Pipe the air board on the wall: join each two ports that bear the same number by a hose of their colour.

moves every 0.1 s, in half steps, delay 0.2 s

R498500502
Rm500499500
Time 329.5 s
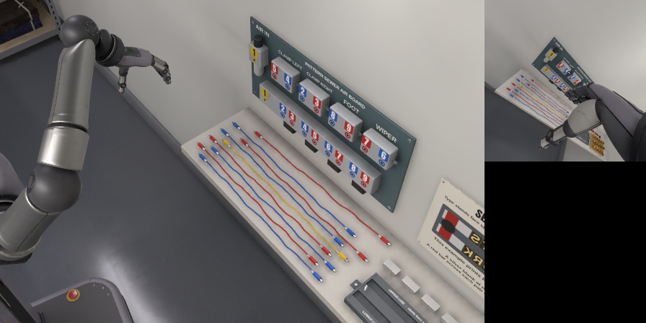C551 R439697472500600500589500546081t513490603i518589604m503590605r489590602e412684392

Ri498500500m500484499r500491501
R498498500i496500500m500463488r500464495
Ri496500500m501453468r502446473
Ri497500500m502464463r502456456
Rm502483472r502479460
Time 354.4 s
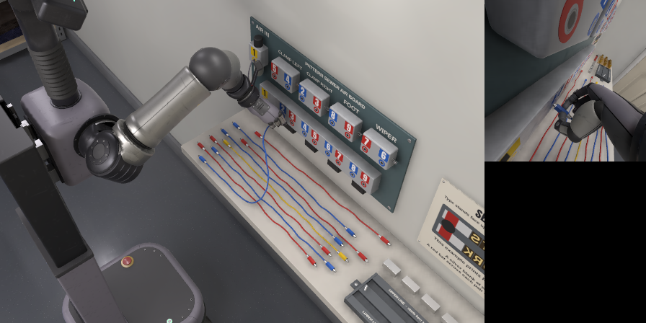C551 R515777517530589534566507425001t513529590i515547591m505538553r491536547e478686468

R508490513529498517500
R506492511520500511500
hold
R504492511504500501500
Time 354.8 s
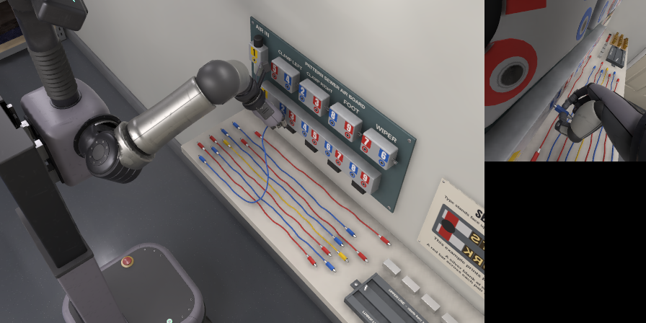C551 R515777518518584551563530429001t512529590i515547591m505538553r491536547e482686458

hold
hold
hold
R504490513495498493500t508525480i506477478
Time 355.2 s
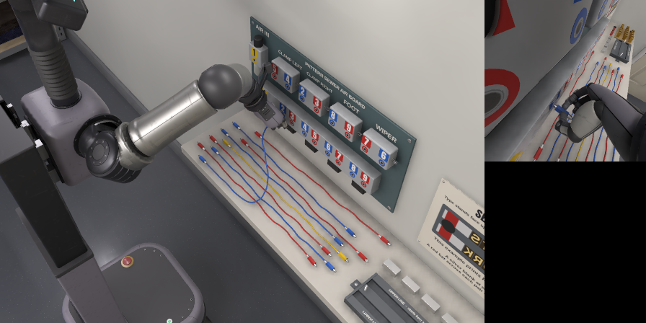C551 R515777518516582555562534430001t512529590i515547591m505538553r491536547e483686455

R505488515487498486500t508526479i507476477
R503488518478500479500
R503488520473500474500i507476476
R503490520470500471500
R503490520468498471500
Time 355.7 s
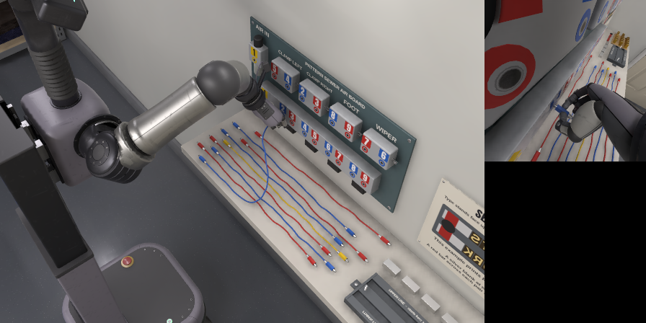C551 R516777518521585549564526428000t512530590i515548592m505538553r491536547e481685459

R503492518471498473500
R503490518478498478500
R505490517494498489500
R507490519510498500500
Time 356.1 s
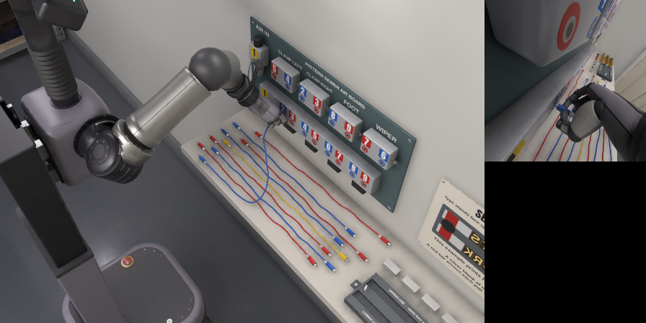C551 R516777518535588531566500425000t512533589i515550592m505538553r491536547e476686472

R507490519524498512500
R509488519532498519500
R509488519536498522500t507521482
R509488519537498524500
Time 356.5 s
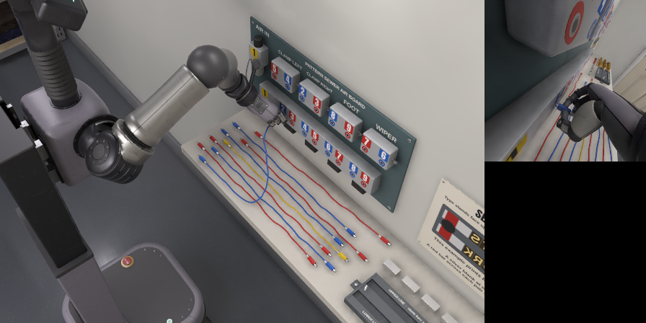C551 R516777519534587535566505425000t512534588i515551592m505538553r491536547e477686469

R509488519534500520500
R509488517527498517500
R509488517518498511500
R507488519511498504500
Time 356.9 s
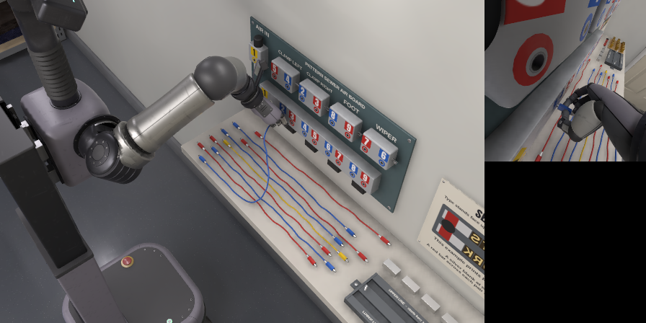C551 R516776519522583552563528428000t511534588i515552593m505538553r491536547e481686459

R505488515
hold
hold
hold
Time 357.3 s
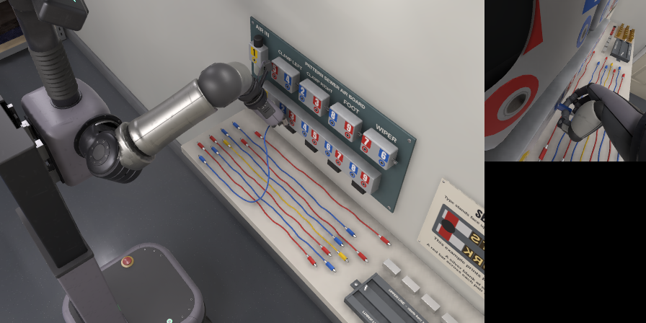C551 R516776520519581556562535429000t511535587i515552593m505538553r491536547e482686457

hold
hold
hold
hold
